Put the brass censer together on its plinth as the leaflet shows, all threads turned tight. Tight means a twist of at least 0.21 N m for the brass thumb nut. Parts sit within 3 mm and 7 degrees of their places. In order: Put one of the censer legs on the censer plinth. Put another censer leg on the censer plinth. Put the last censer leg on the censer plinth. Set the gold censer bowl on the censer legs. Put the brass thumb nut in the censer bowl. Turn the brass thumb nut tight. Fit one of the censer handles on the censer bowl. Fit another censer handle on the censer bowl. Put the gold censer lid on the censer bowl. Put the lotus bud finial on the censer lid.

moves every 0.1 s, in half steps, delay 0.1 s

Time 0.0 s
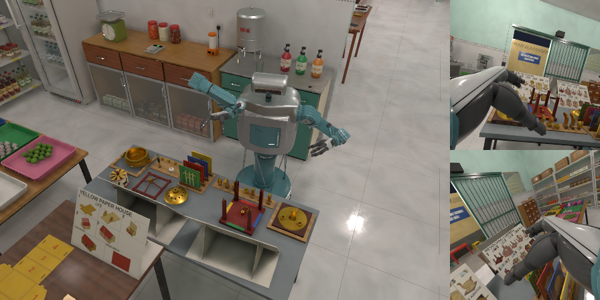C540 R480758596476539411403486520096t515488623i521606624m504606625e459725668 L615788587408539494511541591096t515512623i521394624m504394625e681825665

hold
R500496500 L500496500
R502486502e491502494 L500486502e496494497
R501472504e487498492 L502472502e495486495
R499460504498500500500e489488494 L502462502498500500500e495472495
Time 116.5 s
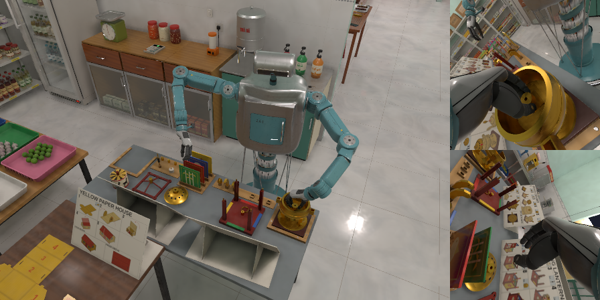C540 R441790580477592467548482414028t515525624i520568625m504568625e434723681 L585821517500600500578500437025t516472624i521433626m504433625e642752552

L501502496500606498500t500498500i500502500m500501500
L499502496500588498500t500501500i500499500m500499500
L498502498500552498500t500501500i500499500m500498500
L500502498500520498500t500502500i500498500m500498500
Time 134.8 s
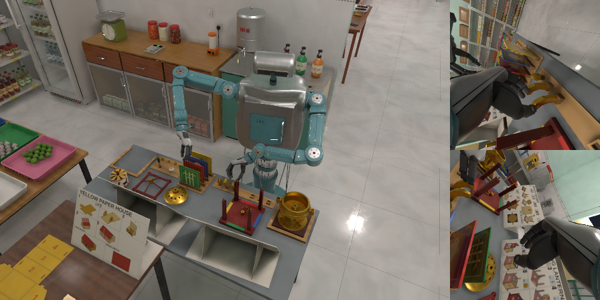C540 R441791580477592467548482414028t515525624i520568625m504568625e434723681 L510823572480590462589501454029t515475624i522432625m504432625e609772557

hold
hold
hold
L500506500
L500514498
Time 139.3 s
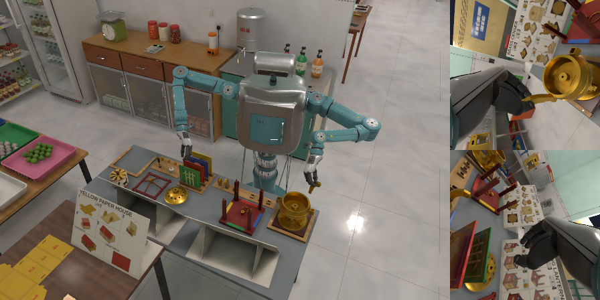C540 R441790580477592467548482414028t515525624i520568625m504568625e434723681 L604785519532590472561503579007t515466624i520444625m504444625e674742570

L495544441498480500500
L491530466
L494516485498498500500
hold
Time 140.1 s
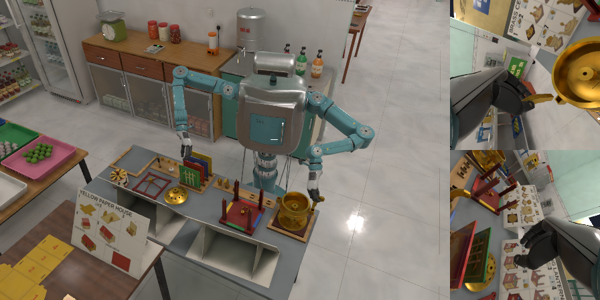C540 R441791580477592467548482414028t515525624i520568625m504568625e434723681 L605794506537590477545504589007t515466624i521444625m504444625e667748564

hold
L500502500502500498500
L500506500505502497500
L498508500505502497500
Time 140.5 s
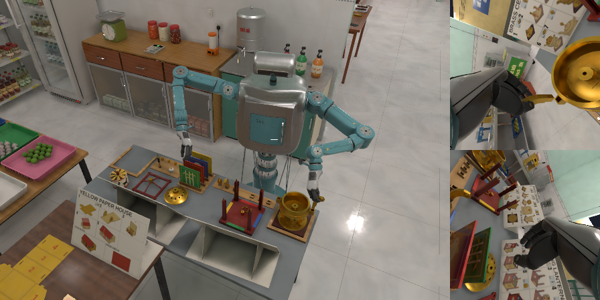C540 R441791580477592467548482414028t515525624i520568625m504568625e434723681 L605794506537590477545504589007t514466624i521444625m504444625e667748564

L498508500505502497500
L498510502505502497500
L498510502505502497500
L500510502505502497500
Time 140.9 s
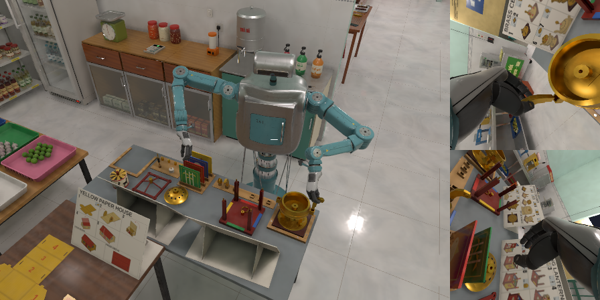C540 R441791580477592467548482414028t515525624i520568625m504568625e434723681 L604796506539590480547499588007t514466624i521444625m504444625e665748563

L500510500503500496500
L500510500
L500510500
L500510500
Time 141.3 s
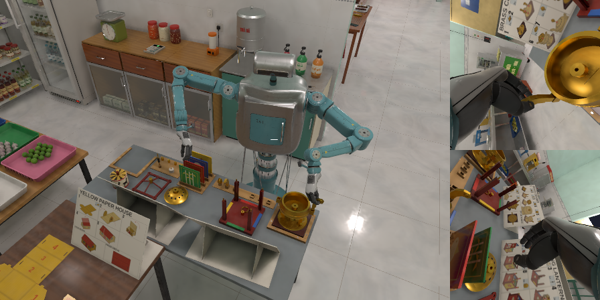C540 R441791580477592467548482414028t515525624i520568625m504568625e434723681 L605799506541589482547496588007t514466624i521444625m504444625e664749562

L500510500
L500512500
L500498500
L502498502t502486495i499508497m501507497
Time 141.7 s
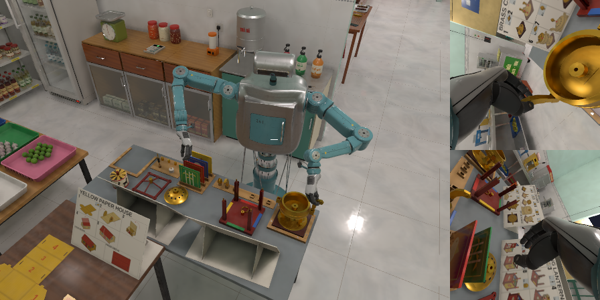C540 R441790580477592467548482414028t515525624i520568625m504568625e434723681 L604800506541589481547497588007t513466624i521445625m504444625e664750563

hold
hold
hold
hold
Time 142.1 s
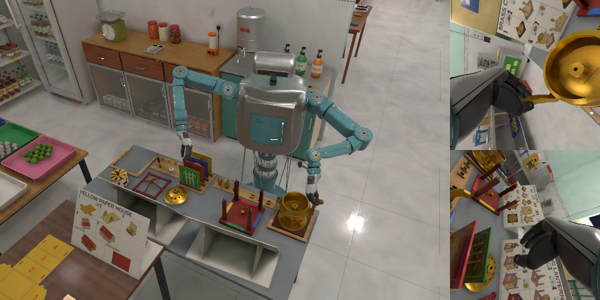C540 R441791580477592467548482414028t515525624i520568625m504568625e434723681 L605799506541589482547496588007t514466624i521445625m504444625e664750563

L500492500
L500484500
L500480500
L500482500
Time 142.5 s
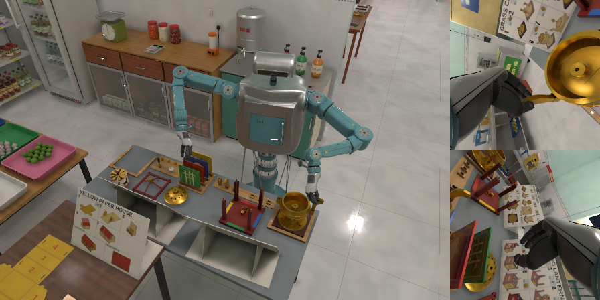C540 R441791580477592467548482414028t515525624i520568625m504568625e434723681 L605798506541589482547496588007t514466624i520445625m504444625e665749563

hold
L500496500
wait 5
L500502500
L500506498500500502500
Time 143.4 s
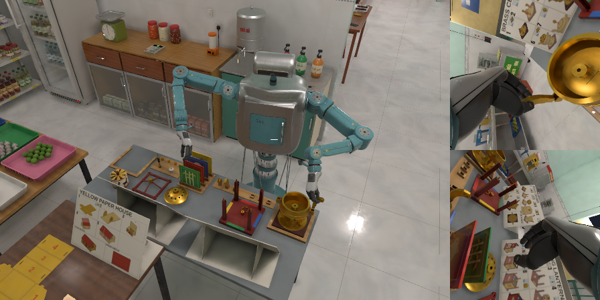C540 R441791580477592467548482414028t515525624i520568625m504568625e434723681 L605796506541589482547496588007t514466624i520445625m504444625e665748562

L500508498499500504500
L500508498497500504500
L498510500t502486496i500508497
L498510500498500502500
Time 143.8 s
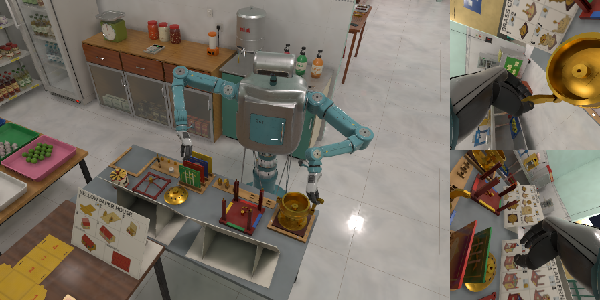C540 R441790580477592467548482414028t515525624i520568625m504568625e434723681 L605798506539590481547498588007t514466624i521444625m504444625e665749563

L500510500
L500508500
L500510500
L500510500
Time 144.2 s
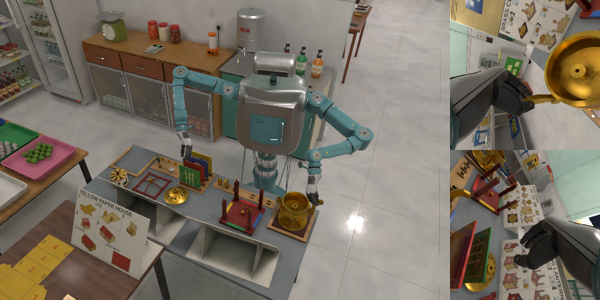C540 R441790580477592467548482414028t515525624i520568625m504568625e434723681 L604800505539590480547499588007t515467624i521445625m504444625e665750563

L500510500
L500508500
L500508502
L500510502
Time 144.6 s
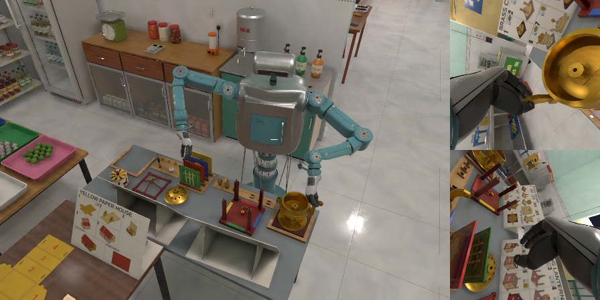C540 R441791580477592467548482414028t515525624i520568625m504568625e434723681 L604802506539590480547499588007t515467624i521445625m504444625e665751564

L500510500
L500510500
L500510500
L500510500
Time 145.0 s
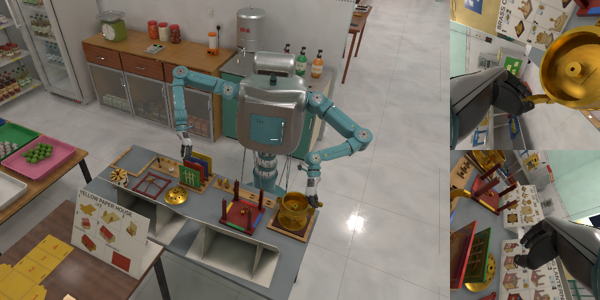C540 R441791580477592467548482414028t515525624i520568625m504568625e434723681 L604804506539590480547499588007t515467624i521445625m504444625e665752564

L500506500
hold
L500504500
L500500500
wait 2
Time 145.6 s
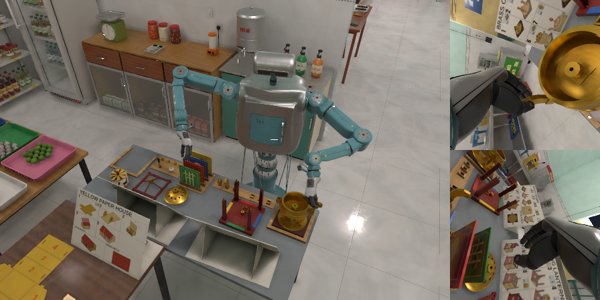C540 R441791580477592467548482414028t515525624i520568625m504568625e434723681 L604805506539590480547499588007t515467624i521445625m504444625e665752564

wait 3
Lt501487496i500506497m500506497
Lt501495499i500503499m500502499
Lt500501500i500499500m500499500
Lt500501500
Lt500502500i500498500m500498500
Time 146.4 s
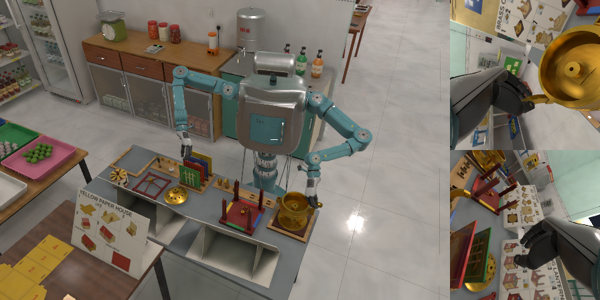C540 R441791580477592467548482414028t515525624i520568625m504568625e434723681 L604805506539590480547499588010t515468624i521443625m504443625e665752564

Lt500502500i500498500m500498500
Lt500504500i500495500m500495500
Lt500505500i500493500m500492500
Lt500503500i500494500
Lt501500500i500496500
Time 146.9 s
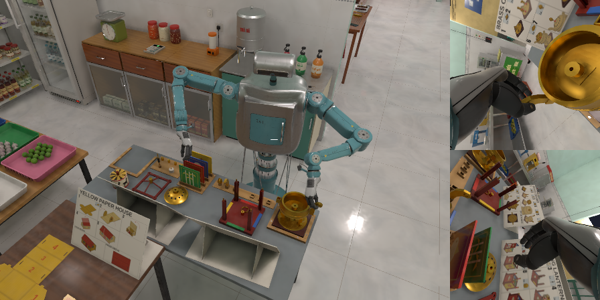C540 R441791580477592467548482414028t515525624i520568625m504568625e434723681 L604805506539590480547499588019t515472624i521439625m504438625e665752564

hold
hold
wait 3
L500492500
L500482500
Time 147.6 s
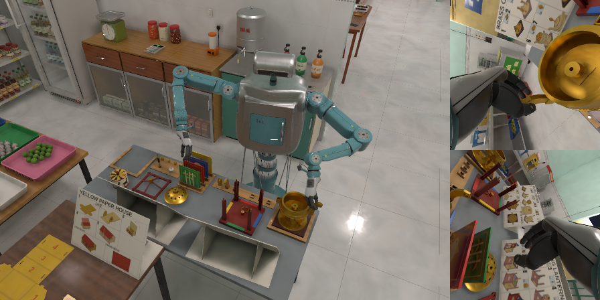C540 R441791580477592467548482414028t515525624i520568625m504568625e434723681 L604805506539590480547499588023t515472624i521435625m504434625e665752564

L500468500
L500460502
L489468516500508500500
L474482534500518500500t500502500i500498500m500499500
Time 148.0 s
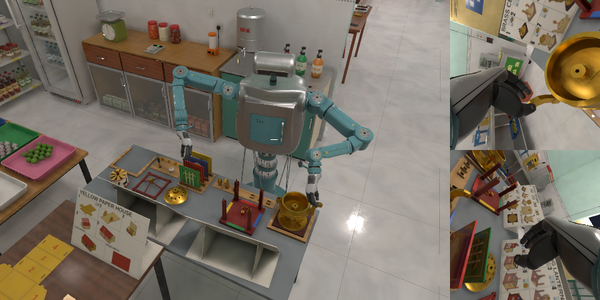C540 R441791580477592467548482414028t515525624i520568625m504568625e434723681 L604798506539590480548499588023t515472624i521435625m504434625e665750564

L456498560500532500500t500503500i500497500m500497500
L438510581502544500500
L426518593502552500500
L417524600502556500500e489512494
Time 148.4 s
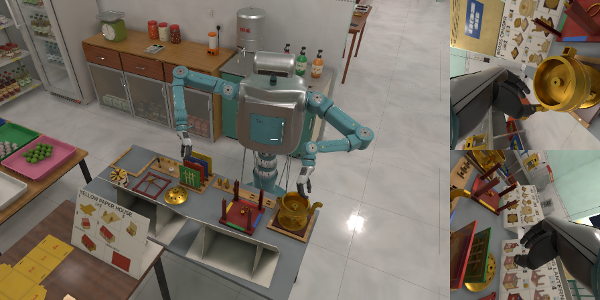C540 R441791580477592467548482414028t515525624i520568625m504568625e434723681 L594798519532590471568499573028t515474624i521432625m504432625e667750565

L413526601500556500500
L411526599500556502500
L410530595502556502500
L408530593502554500500
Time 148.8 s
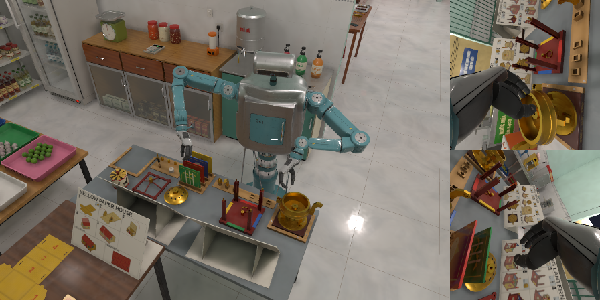C540 R441791580477592467548482414028t515525624i520568625m504568625e434723681 L575804540517590460592500539029t515475624i521432625m504431625e662755563

L402530590502552500500
L401532585502550500500e421532473
L398532579502550500500
L395530574502548500500
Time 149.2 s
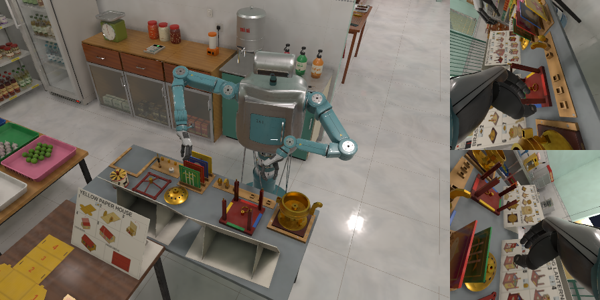C540 R441791580477592467548482414028t515525624i520568625m504568625e434723681 L553810559502590457600499502029t515475624i521432625m504431625e648763558

L392530570502544500500
L388532565502542502500
L382530554502538502500e387510496
L378530543502534500500
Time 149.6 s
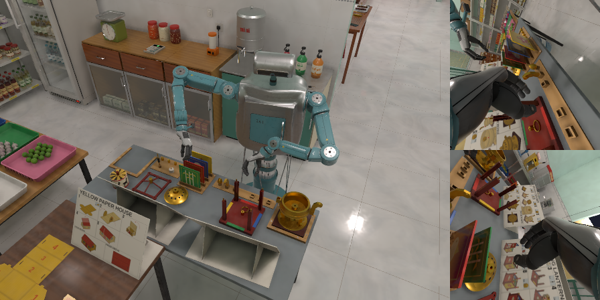C540 R441790580477592468548482414028t515525624i520568625m504568625e434723681 L530817573488591460596500471029t515475624i521432625m504431625e627769555

L380526525500526500500
L388524514500518502500
L411518502502510502500
L436512496
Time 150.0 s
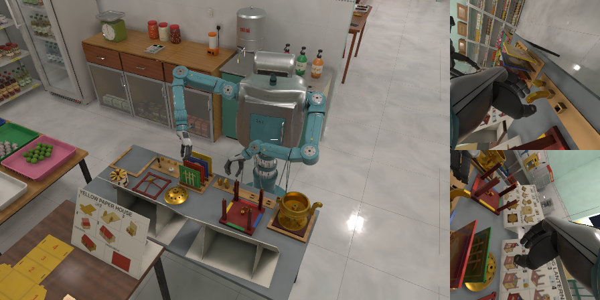C540 R441791580477592468548482414028t515525624i520568625m504568625e434723681 L505822578481591462589499455029t515475624i521432625m504431625e603769556

L465504492500502502500
L486500496
L498500498
hold
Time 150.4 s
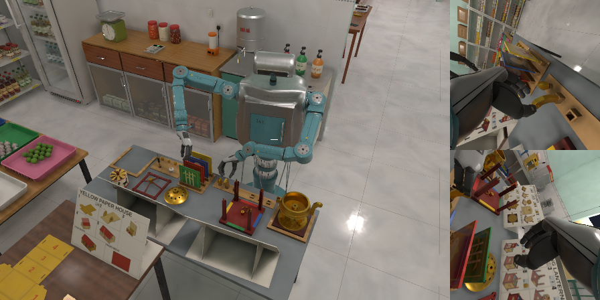C540 R441790580477592467548482414028t515525624i520568625m504568625e434723681 L498823578480591463588500453029t515475624i521432625m504431625e595768559

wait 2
L500508500
L502516500
L502524500
L502530500t500497500i500502500m500503500
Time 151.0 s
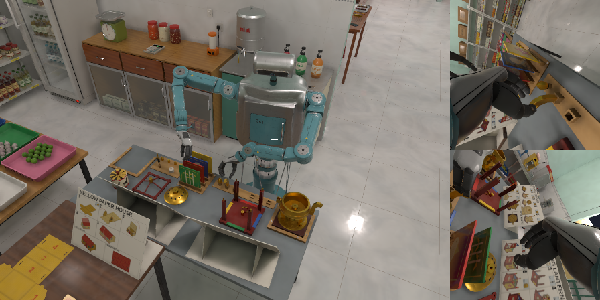C540 R441791580477592467548482414028t515525624i520568625m504568625e434723681 L498825578480591463588500453029t515475624i521432625m504431625e596769559

L502530502t500495500i500504500m500505500
L500526502t500495500i500504500m500505500
L500520500t500495500i500504500m500505500
L500512500500500498500t500496500i500504500m500505500
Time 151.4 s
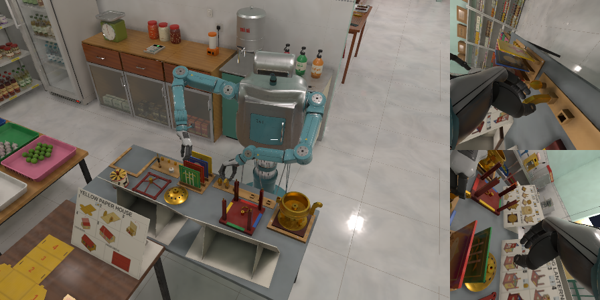C540 R441791580477592467548482414028t515525624i520568625m504568625e434723681 L499831578480591463589500453021t515471624i521435625m504435625e596772561

Lt500496500i500504500m500505500
Lt500496500i500505500m500506500
Lt500496500i500505500m500506500
Lt500501500i500505500m500501500
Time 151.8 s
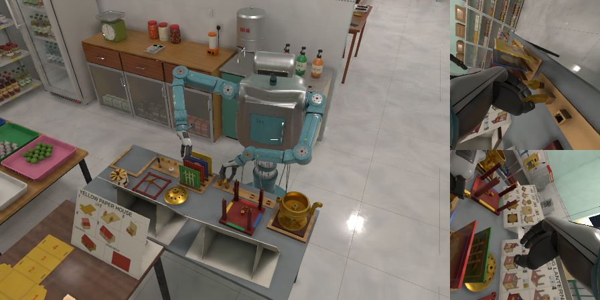C540 R441791580477592467548482414028t515525624i520568625m504568625e434723681 L499832578481591463589500453012t515467624i521440625m504441626e595773561

L500502500t500499500i500501500m500502499
Lt500493498i499503499m500503498
Lt501486496i499506498m500505498
Lt501482494i499509496m500506497
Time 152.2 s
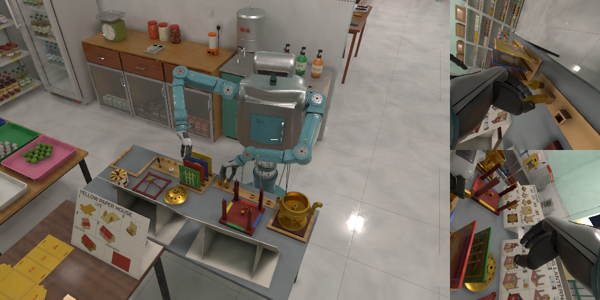C540 R441791580477592467548482414028t515525624i520568625m504568625e434723681 L499833578481591463589500453010t515467625i521442626m504443626e595773561

Lt501484494
L500494500i500510496m501507497
L500486500
L500472500e500482490
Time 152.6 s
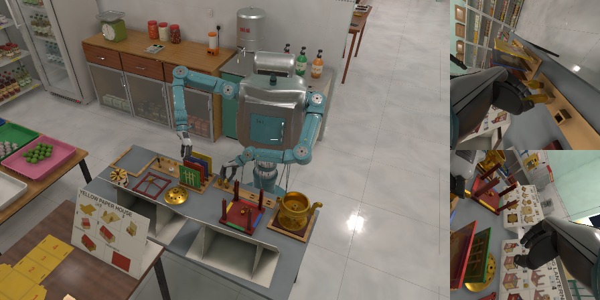C540 R441791580477592467548482414028t515525624i520568625m504568625e434723681 L499832578481591463589499453007t515465624i521443625m504443625e595773561

L500464500e500476486
L510458500500506500500
L525460498500516500500
L548462492500534500500
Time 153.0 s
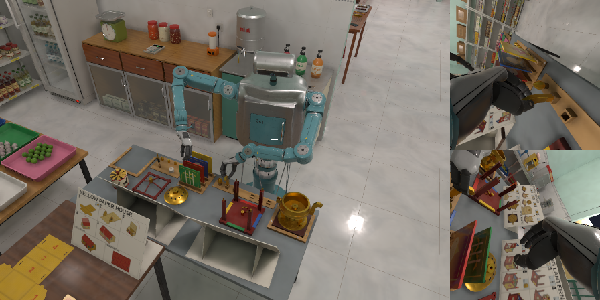C540 R441791580477592467548482414028t515525624i520568625m504568625e434723681 L500826578480591463588500452007t516465624i522443625m504443625e596769558

L573464485500552500500
L586464481502558500500
L585468477502556500500
L577470474502554500500e567462485
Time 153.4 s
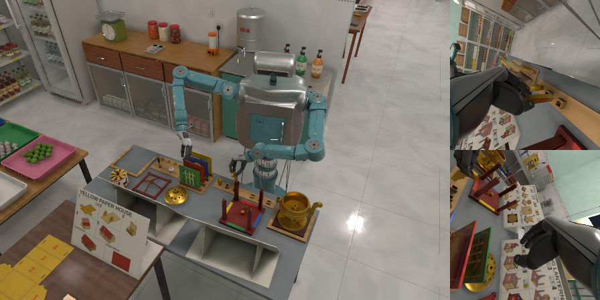C540 R441791580477592467548482414028t515525624i520568625m504568625e434723681 L513818576469591471568500427007t516465624i522443625m504443626e608754549

L584468467502560500500e577510498
L598466459502568498500
L606462448502574498500
L603460440504574501500
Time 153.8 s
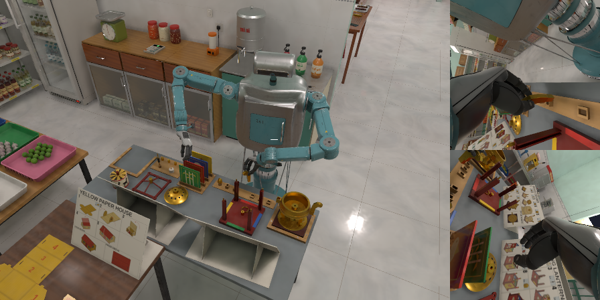C540 R441791580477592467548482414028t515525624i520568625m504568625e434723681 L531811569460591487531501405007t516465624i522443625m504443626e623751548

L596460430504568499500
L590462419502564498500e501472494
L580464408500556498500e483466491
L569464400500546498500e471464491
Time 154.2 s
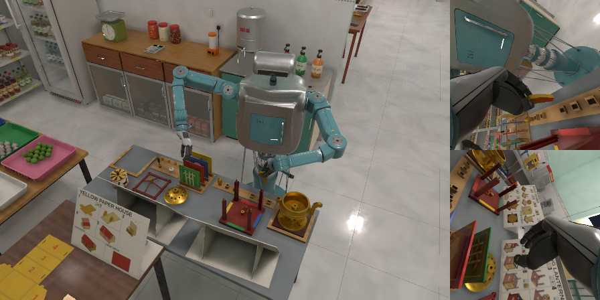C540 R441791580477592467548482414028t515525624i520568625m504568625e434723681 L551803556459591510482502402007t516465624i522443625m504443626e629748548

L552466401500534498500e457468491
L536472402501522496500e446476495
L523480421501512496500e444484497
L512488441498506498500
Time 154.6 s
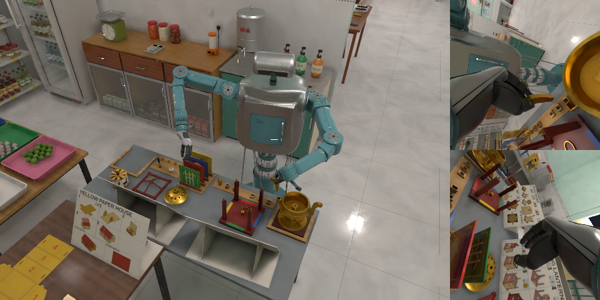C540 R441791580477592467548482414028t515525624i520568625m504568625e434723681 L563796536463590521458503409007t516465624i522443625m504443626e621742546

L505492466
L502498486
L501500496
hold
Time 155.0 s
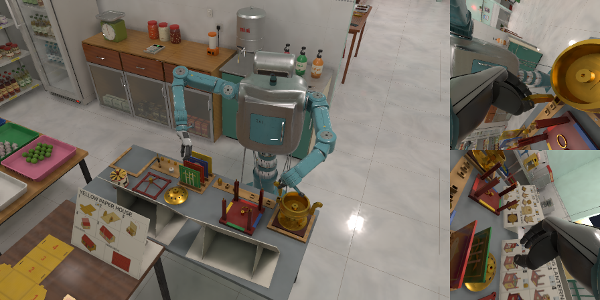C540 R441790580477592467548482414028t515525624i520568625m504568625e434723681 L564794528464591521455503411007t516465624i522443625m504443626e615741546

hold
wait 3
L500504500502500502500
L500508498
L498510498501502504500
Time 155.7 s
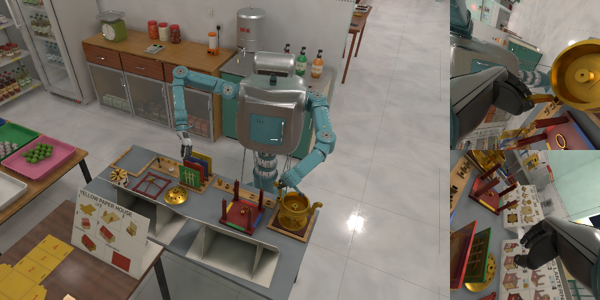C540 R441791580477592467548482414028t515525624i520568625m504568625e434723681 L564795528464591521455503411007t516465624i522443625m504443626e614741546

L498510500501502504500t502484495
L498510500501502504500
L500510500
L500510500
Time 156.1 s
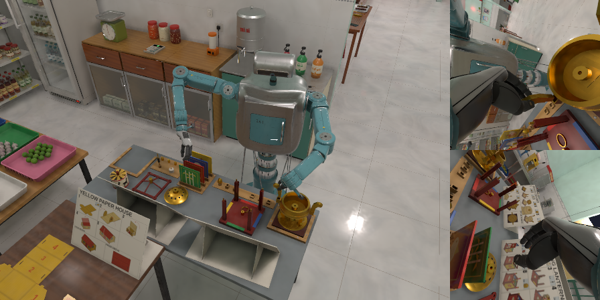C540 R441791580477592467548482414028t515525624i520568625m504568625e434723681 L564797527461589523454503411007t516465624i522443625m504443625e614743546

L500510500
L500510500
L500508500
L500508500
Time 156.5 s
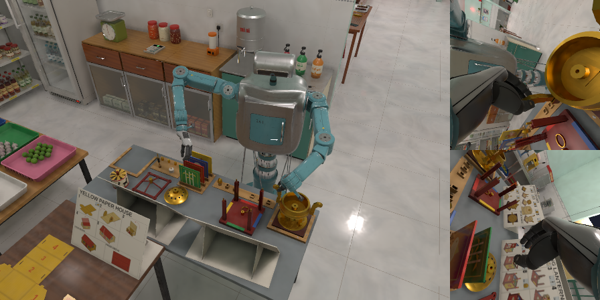C540 R441791580477592467548482414028t515525624i520568625m504568625e434723681 L564799527461589523454503411007t516465624i522443625m504443626e613744547

L500510500
L500510500
L500510500
L500510500
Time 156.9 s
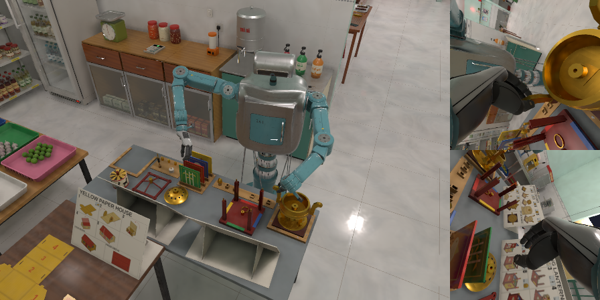C540 R441791580477592467548482414028t515525624i520568625m504568625e434723681 L564801527461589523454503411007t516465624i522443625m504443626e613745547

L500510500
L500510500
L500510500
L500510500
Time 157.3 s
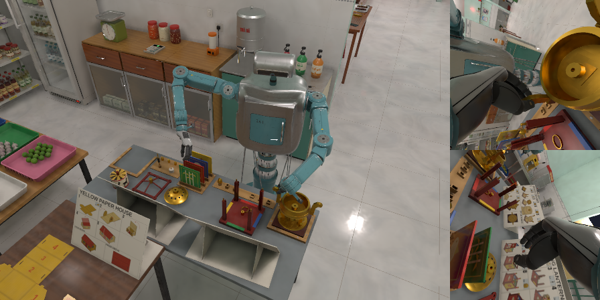C540 R441791580477592467548482414028t515525624i520568625m504568625e434723681 L564803527461589523454503411007t516465624i522443625m504443626e612746547

L500508500
hold
L502504498
L502504498502500500500
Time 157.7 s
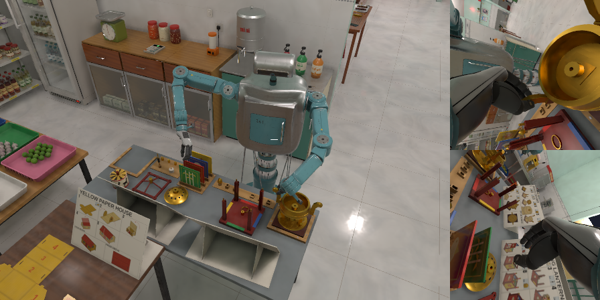C540 R441790580477592467548482414028t515525624i520568625m504568625e434723681 L564805528461589523454503411007t516465624i522443625m504443626e612747547

L500500500500500500500
L500500500
hold
hold
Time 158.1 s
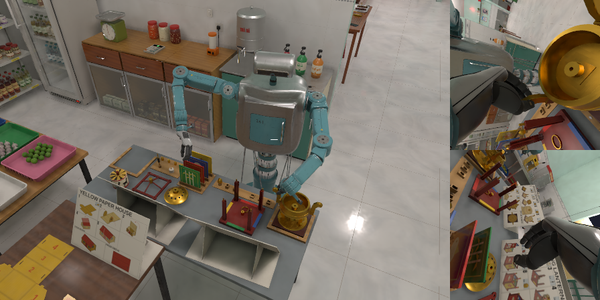C540 R441791580477592467548482414028t515525624i520568625m504568625e434723681 L564804527461589523454502411007t516465624i522443625m504443626e612747547

hold
hold
R493518493502492500500t500497501i501503501m500503500 Lt501487496i499508497m500505498
R486538486504484503500t500491501i501509501m500509500 Lt500495499i500503499m500502499
R477558478503476505500t500490500i500510500m500510500 Lt500501500i500499500m500499500
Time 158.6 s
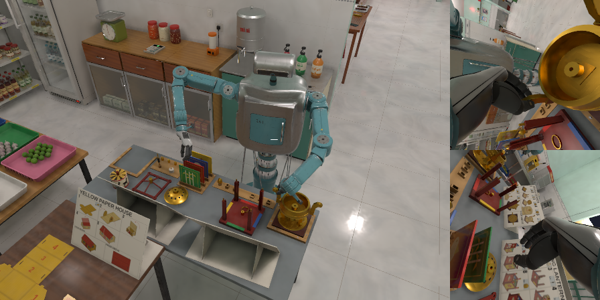C540 R440792579477592467550482415029t515525624i521568625m504569625e433724680 L564804527461589523454502411007t516465624i522443625m504443626e612747547

R472568471505468507500 Lt500501500m500499500
R467580466507456509500 Lt500502500i500498500m500498500
R460598459508440511500 Lt500502500i500498500m500498500
R461608455506432513500 L500496500t500505500i500495500m500494500
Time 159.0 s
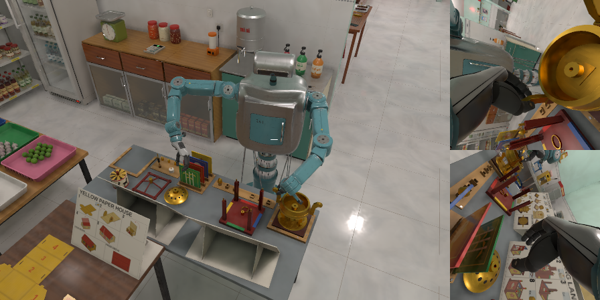C540 R435806574481592466569488429048t515515624i521578625m504578625e430738671 L564804527461589523454502411011t515467625i522441625m504441626e612747547

R466602460504434515500 L500486500i500494500m500493500
R474582474502446514500 L502474500
R484558485502460511500 L502462500
R491536494503476509500 L504460499502490500500
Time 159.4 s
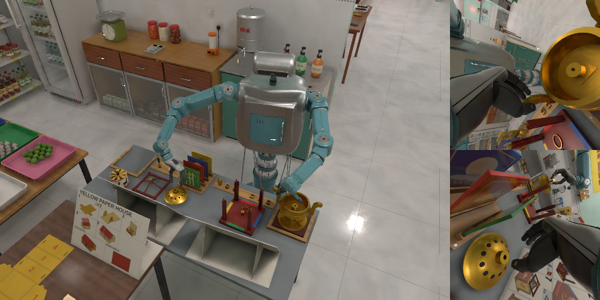C540 R428826566490592462594496467048t515515624i521578625m504578625e433759651 L564802527461589523454502411022t515472625i522435625m504435626e613746547

R494518497501490506500 L513466496502472498500i499500500
L523474494503450496500
L532482493505432497500e604494507
L536488492507422497500e617494517
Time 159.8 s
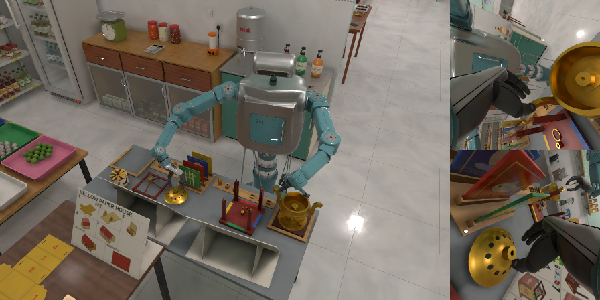C540 R427831565491592462597500478048t515515624i521578625m504578625e435763645 L566795526458590516472504404023t515472625i521435625m504434626e622743546

L538490490506418499500
L538492490506418499500
L538494490506418501500
L538496490508418501500e602492549
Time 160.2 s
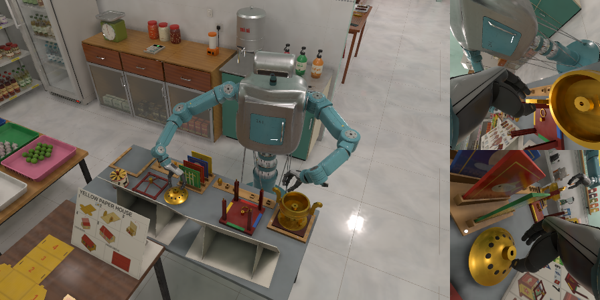C540 R427831565491592462597500477048t515515624i521578625m504578625e435762645 L574792524458590494529507405023t515472625i521435625m504434626e646743551

L538496488508418501500e593486553
L538496488506418503500e586484558
L541496486505420505500
L543496487505420505500
